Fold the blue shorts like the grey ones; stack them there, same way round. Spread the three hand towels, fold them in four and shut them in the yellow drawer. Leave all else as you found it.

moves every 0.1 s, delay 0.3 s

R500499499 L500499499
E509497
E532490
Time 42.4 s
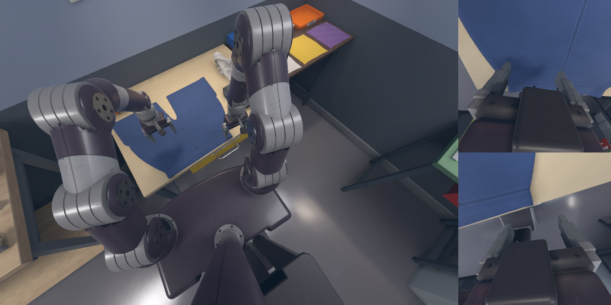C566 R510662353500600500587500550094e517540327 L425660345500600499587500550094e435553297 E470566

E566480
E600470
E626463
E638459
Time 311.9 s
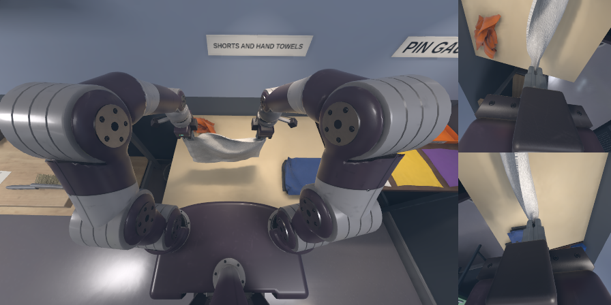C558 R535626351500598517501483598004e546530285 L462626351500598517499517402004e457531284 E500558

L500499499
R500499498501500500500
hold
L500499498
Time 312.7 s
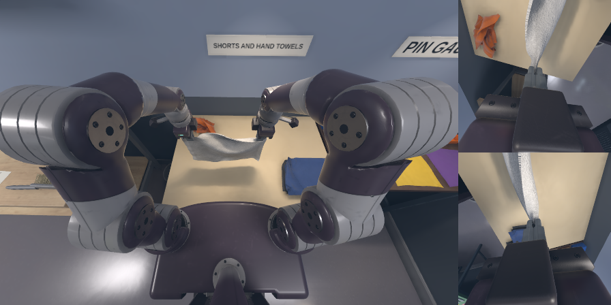C558 R535625350500599517501483599004e546530284 L462625350500599517500517401004e457531283 E500558

hold
hold
hold
hold
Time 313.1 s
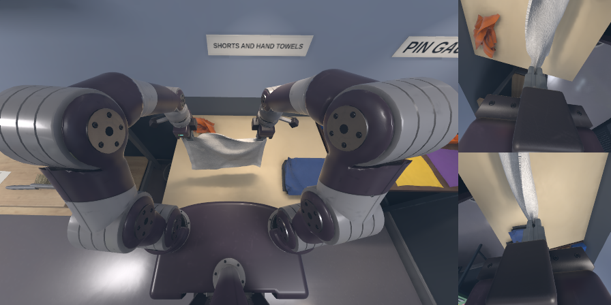C558 R535625350500599517501483599004e546530283 L462625350500599517500517401004e457531283 E500558

hold
hold
hold
hold
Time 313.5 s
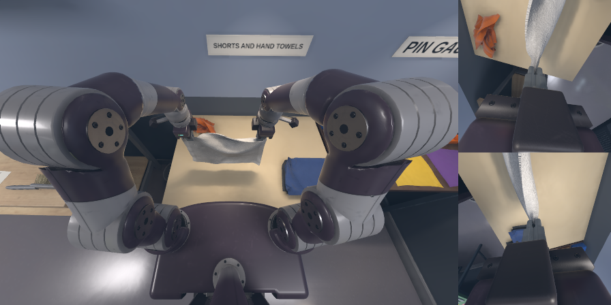C558 R535625350500599517501483599004e546530283 L462625350500599517500517401004e457531282 E500558

hold
hold
hold
hold
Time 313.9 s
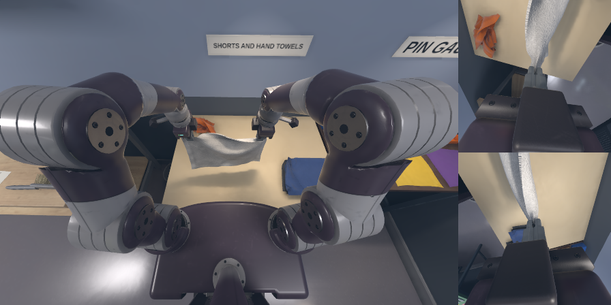C558 R535625350500599517501483599004e546530283 L462625350500599517500517401004e457531283 E500558

hold
hold
hold
hold
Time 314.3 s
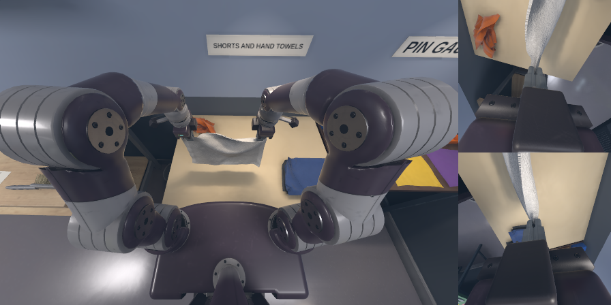C558 R535625350500599517501483599004e546530283 L462625350500599517500517401004e457531282 E500558

R501500490 L499500490
R503501479498500500500 L498501479498501500500
R504503469497500500500 L498503469497501500500
R504506464496499499500e502499489 L497506464496500501500e499493485
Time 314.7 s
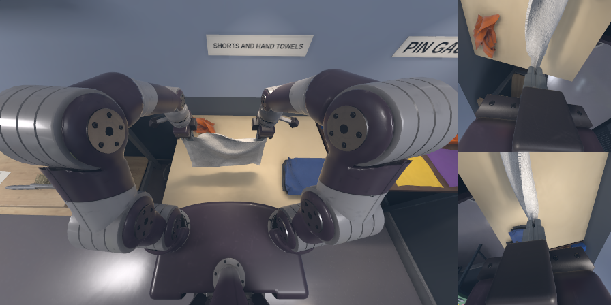C558 R535625350500599517501483599004e546530283 L462625350500599517500517401004e457531282 E500558

R503510466495499499500e502499486 L497509466495500501500
R503513471495500500500e501501491 L498513471494500500500e499498494
R502518475495500500500e500502497 L499518476495500500500
R501522479496500500500e498502505 L499521480496500500500
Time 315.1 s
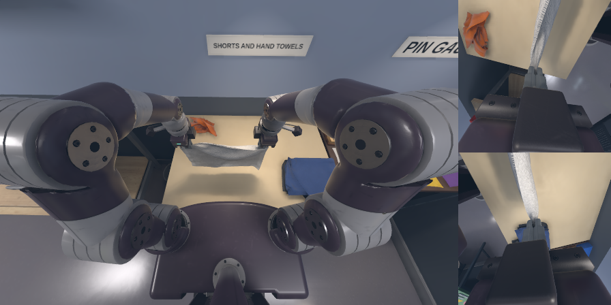C558 R536627339500599513500487599004e547529277 L461628339500599514499514401004e456530276 E500558

R500528484496500500500e496504514 L499527484496501500500
R500532489497500500500e494507522 L500531488497501500500
R500531499497500500500e493509530 L500531499497500500500
R500529509498500500500e493511536 L500529509
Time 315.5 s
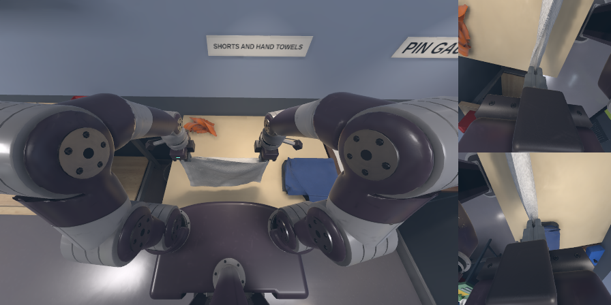C558 R537635329500600507500493600004e547529276 L461635329500600507499507400004e456530275 E500558

R500527518498500500500 L500527518498500500500
R500526523 L500526523498500500500
R500525525499500500500 L500526524
R500525524 L500525523
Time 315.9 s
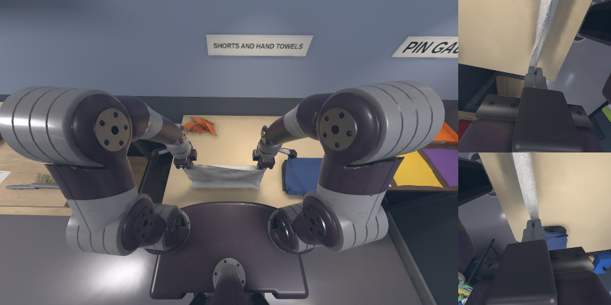C558 R537647328500600503500497600004e545533288 L461647328500600503499503400004e457533286 E500558

R501524522 L500524523
R501523522 L500522523
R500522523 L500522523
R500522524 L500523523
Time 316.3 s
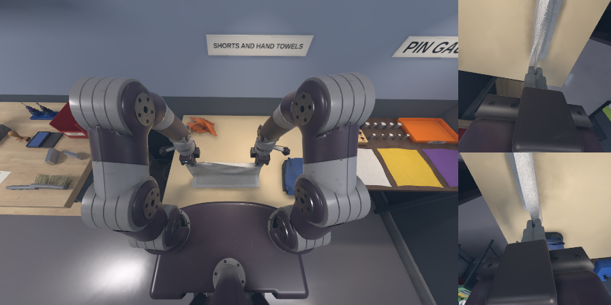C558 R537659337500600500500500600004e543540303 L461659337500600500499500400004e458541302 E500558

R500522524 L499523524500500500500
R500522524 L500522525
R500522525 L500521525
R500522525 L500521524
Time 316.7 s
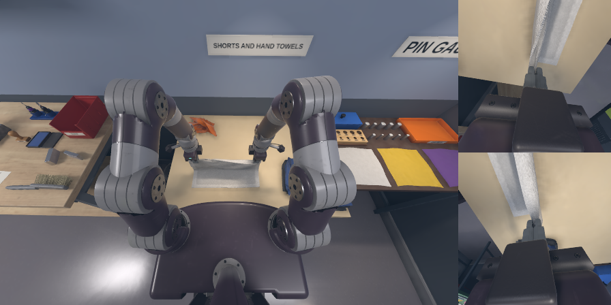C558 R537669347500600501500499600004e541549315 L461669347500600501499501400004e459549314 E500558

R500521524 L500521524
R500521524 L500521524
R500521525 L500521525
R500520525 L500521525
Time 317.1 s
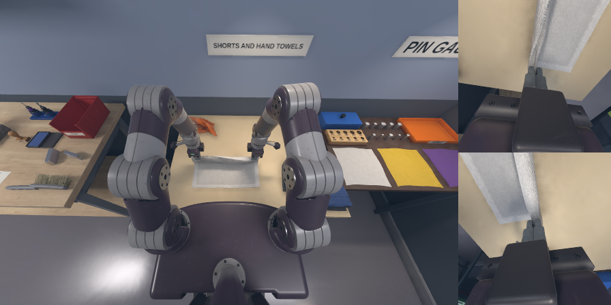C558 R537679357500600500500500600004e541559325 L461679357500600500499500400004e459559324 E500558

R501520526 L500521525
R501520526 L500520526
R500519526 L500518527
R500518525 L500517526
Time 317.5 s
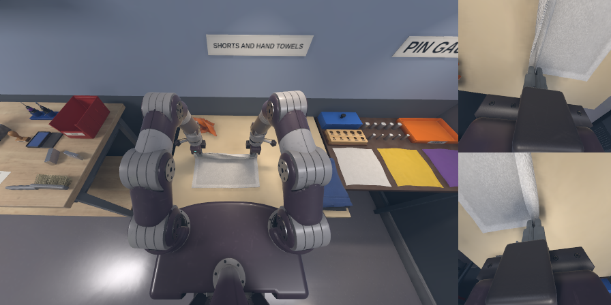C558 R537688368500600501500499600004e541570332 L461688368500600500499500400004e459571332 E500558

R500514522 L500514522
R500510517 L500510517
R500504509 L500504509
hold
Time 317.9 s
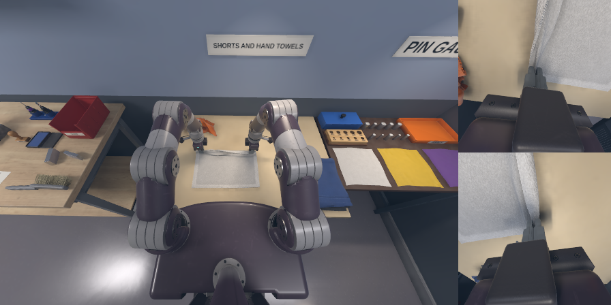C558 R537697378500600501500499600004e541582338 L461697379500600500499500400004e459582338 E500558

hold
hold
hold
hold
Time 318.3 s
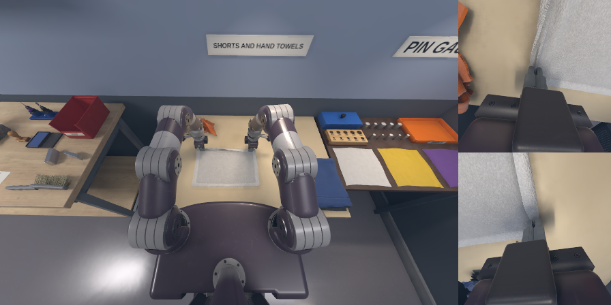C558 R537700383500600501500499600004e541587340 L461700384500600501499501400004e459587340 E500558

L500500500
hold
hold
hold
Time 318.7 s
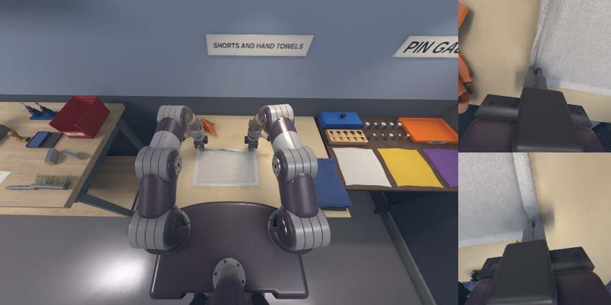C558 R537700383500600501500499600004e541587340 L461700384500600501499501400004e459587340 E500558

R500499504499500500536 L500499503500500500536
R500499508 L500498508
R500498511 L500497510
R500495510 L500495510
R500490505 L500491505
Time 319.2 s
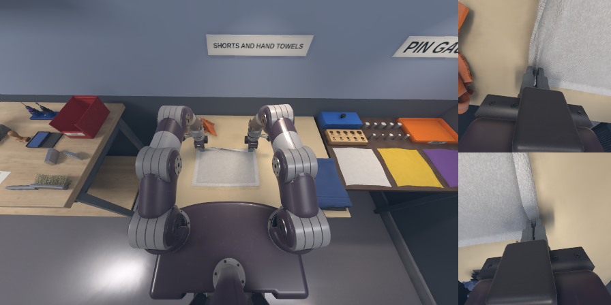C558 R537700384500600500500500600022e541588340 L461700385500600501499501400025e459588340 E500558

R500484501 L500485501
R500480498 L500480499
R500480498 L500480498
R500487499 L500486499
